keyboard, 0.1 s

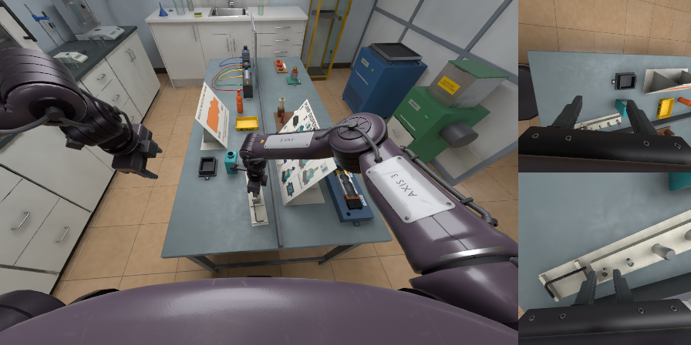R -12 663 385, 0 100 0, 18 0 98, 26. L -302 387 320, -5 94 34, 0 -34 94, 70. Base. Head 0 53. Camera 720, 0 80 59, 100 0 0

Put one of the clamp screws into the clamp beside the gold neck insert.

R> f2
